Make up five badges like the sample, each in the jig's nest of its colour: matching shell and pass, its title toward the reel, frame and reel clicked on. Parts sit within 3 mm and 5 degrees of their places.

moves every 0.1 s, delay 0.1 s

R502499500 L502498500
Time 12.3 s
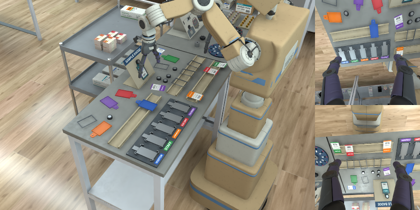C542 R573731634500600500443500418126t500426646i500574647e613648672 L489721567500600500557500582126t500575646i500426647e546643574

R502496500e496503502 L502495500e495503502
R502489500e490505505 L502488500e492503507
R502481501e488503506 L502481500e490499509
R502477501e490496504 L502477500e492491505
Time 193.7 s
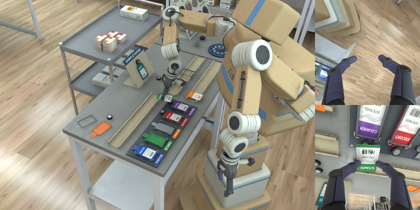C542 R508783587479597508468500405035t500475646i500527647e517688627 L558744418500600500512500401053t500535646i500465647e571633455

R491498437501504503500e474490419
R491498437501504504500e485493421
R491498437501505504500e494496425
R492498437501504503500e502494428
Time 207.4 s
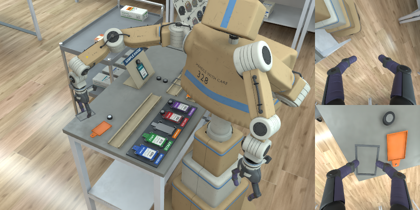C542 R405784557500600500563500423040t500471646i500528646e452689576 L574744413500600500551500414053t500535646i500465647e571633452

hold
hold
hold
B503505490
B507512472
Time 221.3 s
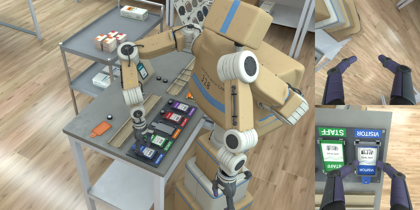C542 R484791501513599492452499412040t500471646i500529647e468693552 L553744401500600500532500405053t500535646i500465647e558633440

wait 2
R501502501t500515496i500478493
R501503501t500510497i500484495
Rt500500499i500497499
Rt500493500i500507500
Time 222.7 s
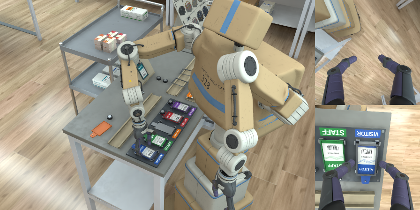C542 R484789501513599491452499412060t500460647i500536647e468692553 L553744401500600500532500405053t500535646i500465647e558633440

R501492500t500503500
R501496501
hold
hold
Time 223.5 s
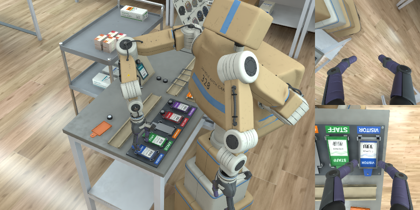C542 R479784507511599491446498416046t500469647i500532647e466689560 L553744401500600500532500405053t500535646i500465647e558633440

R467495545502514502500t500507498i500490498e496493539
R465496549502515502500t500501500i500498500e499495542
R463498551503515502500e502495540
R463499551503516502500t500497501e504497537
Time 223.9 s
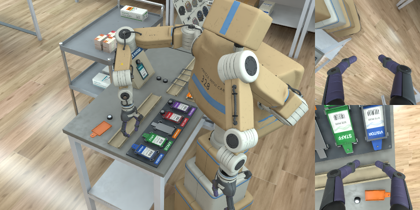C542 R466783524507599492432499427038t500472646i500527646e465687574 L553744401500600500532500405053t500535646i500465647e558633441

R463499551504516503500e505498532
R463498550504515503500e506496527
R464499550504515502500e505499521
R465501550503516502500e504500518
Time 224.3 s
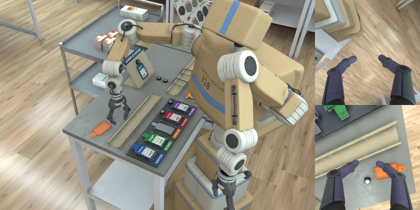C542 R449783545503600495417500444042t500471646i500529647e467685589 L553744401500600500532500405053t500535646i500465647e558633440

R468505545503515502500
R472509538503512502500
R482512524503508501500
R491513513502505501500
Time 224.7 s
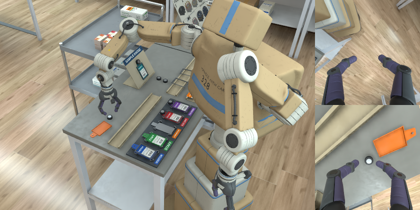C542 R435788564501600499408501462042t500470646i500529647e468687594 L553744402500600500532500405053t500535646i500465647e558633440

R498508504
hold
R502498499500500501500
hold
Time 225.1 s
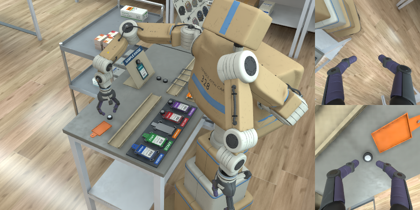C542 R434790565500600500407500463042t500470646i500529647e468688594 L553744401500600500532500405053t500535646i500465647e558633440

hold
hold
hold
hold
hold
hold
R502498499
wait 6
R502503499
R502508499
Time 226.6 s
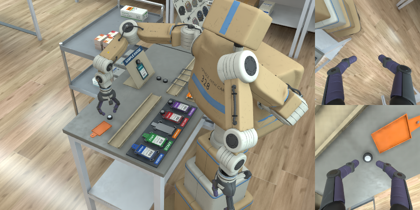C542 R435790564500600500407500463042t500470646i500529647e468688594 L553744401500600500532500405053t500535646i500465647e558633440

R502510499
R501510499
R501510499
R502508499
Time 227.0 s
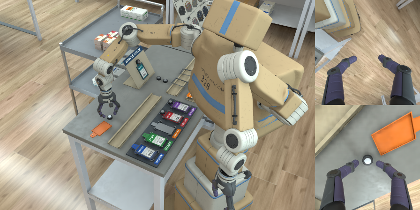C542 R435794564500600500407500463042t500470646i500529647e468691592 L553744401500600500532500405053t500535646i500465647e558633440

R502504499
hold
hold
Rt500512500i500488500
hold
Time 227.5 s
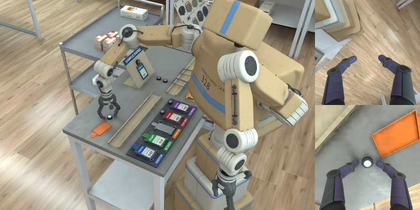C542 R435797564500600500407500464041t500470646i500529646e468693591 L553744401500600500532500405053t500535646i500465647e558633440

Rt500512500i500488500
Rt500503499i500496499
Rt500507497i500491497
Rt500510495i500486494
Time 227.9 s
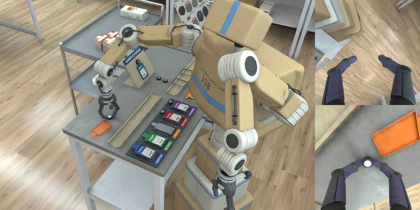C542 R435797564500600500407500463026t500478647i500521647e468693591 L553744401500600500532500405053t500535646i500465647e558633440

hold
Rt500511496i500485495
Rt500510497
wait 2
R502496500
R502492500
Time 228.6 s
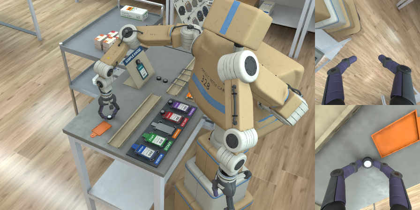C542 R435797564500600500407500463024t500480646i500521646e468693591 L553744401500600500532500405053t500535646i500465647e558633441

R501485500
R502480500
R502481500
R502485500
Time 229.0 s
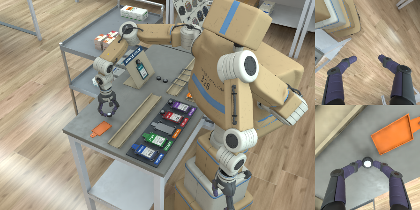C542 R435791564500600500407500464024t500480646i500521646e468690593 L553744401500600500532500405053t500535646i500465647e558633440

R501490499
hold
hold
hold
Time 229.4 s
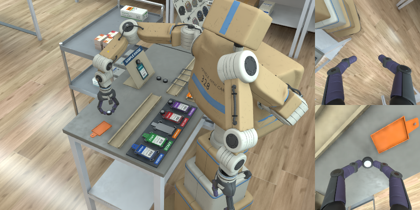C542 R434788564500600500407500464024t500480646i500521646e469688594 L553744401500600500532500405053t500535646i500465647e558633440

R507495492500497500500
R513491483500494500500e497494493
R521488471500490500500e495492488
R527487461500486500500e495494484
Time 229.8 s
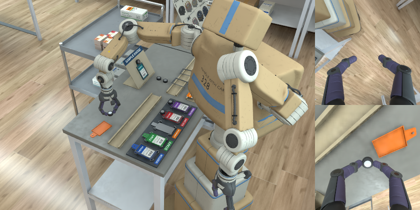C542 R438787559500600500409500458024t500480646i500521646e468687594 L553744401500600500532500405053t500535646i500465647e558633440

R532489452500483500500e493496475
R536493448500482500500e492498467
R536496447500482499500e493501461
R537497446500481499500e495501456
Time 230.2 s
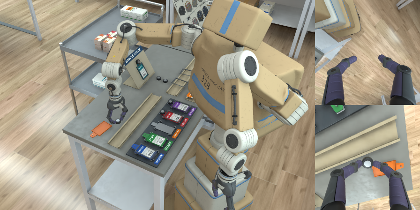C542 R453783537500600500424500435024t500480646i500521646e465685581 L553744401500600500532500405053t500535646i500465647e558633440

R536499447500482500500
R536502447500482500500
R533506452499483499500
R528509460499485500500
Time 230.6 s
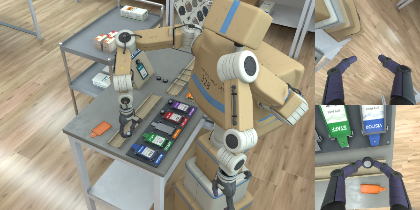C542 R465784518500600501441500419024t500480646i500521646e465686566 L553744401500600500532500405053t500535646i500465647e558633440

R520513473500489500500
R510513486500494500500
R504509496
R502503500
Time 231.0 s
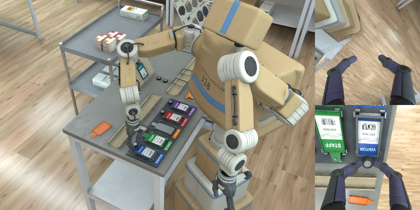C542 R472790508500600501452501412024t500480646i500521646e468691553 L553744401500600500532500405053t500535646i500465647e558633440

hold
hold
hold
hold
R500499501
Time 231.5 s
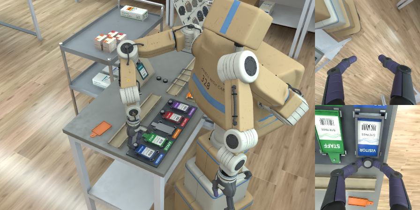C542 R472790508500600500452500412024t500480646i500521646e468691553 L553744401500600500532500405053t500535646i500465647e558633440

hold
hold
R501499501
hold
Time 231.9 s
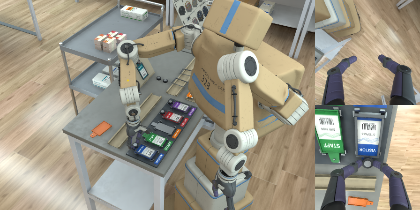C542 R472790508500600500452500412024t500480646i500521646e468691553 L553744401500600500532500405053t500535646i500465647e558633440

hold
hold
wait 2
R501503501
R502507501500500501500e501501498
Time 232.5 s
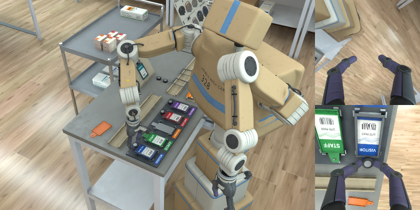C542 R472790508500600500452500412024t500480646i500521646e468692553 L553744401500600500532500405053t500535646i500465647e558633440

hold
hold
hold
hold
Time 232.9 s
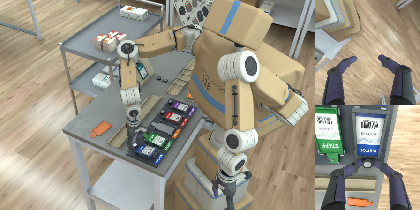C542 R472791508499600500452500412024t500480645i500520646e468691552 L553744401500600500532500405053t500535646i500465647e558633440

R502506501t500513496i500481494
R502508501t500523491i500468485
R502510501t500531484i500457474
R502511501t500532483
R502506501
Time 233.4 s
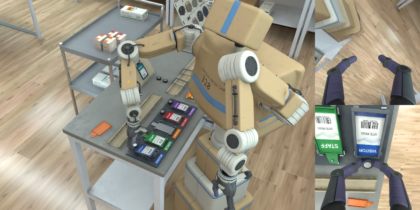C542 R472792508499600500452500412022t500480645i500519645e468692552 L553744401500600500532500405053t500535646i500465647e558633440

R502499501i500458476
R502497501
R502495501
R502496501
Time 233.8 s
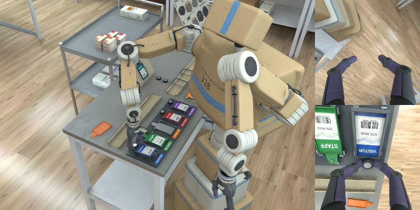C542 R472792508499600500452500412022t500481645i500519645e468692552 L553744401500600500532500405053t500535646i500465647e558633440

hold
Ri500456474
hold
hold
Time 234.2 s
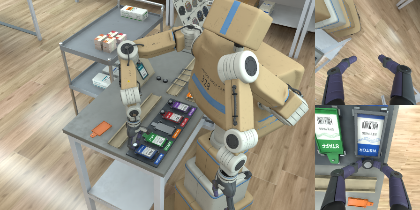C542 R472791508499600500452500412022t500481645i500520645e468691552 L553744401500600500532500405053t500535646i500465647e558633441

R501501501t500517494i500475490
R501502501t500499500i500499500
Rt500498500i500502500
Rt500496500i500504500
